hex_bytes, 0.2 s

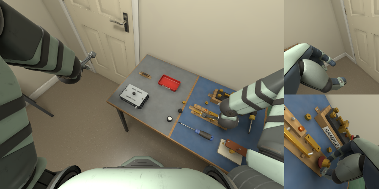R 422 657 239, 16 98 -13, 64 -1 76, 6, tips 13 28 104, 13 56 105, 5 37 57, -8 35 51. L -263 418 417, 19 83 53, 81 18 -56, 18, tips 13 -18 105, 13 -61 106, 6 -37 62, -9 -34 55. Base. Head 0 58. Camera 747, 0 85 53, 100 0 0

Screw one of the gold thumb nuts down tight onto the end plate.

9107E17DD7E996F6EAFFF8008008008008008008008008008008008008028057FD800800800C6C800800800800800800800800800800800800800800800800800
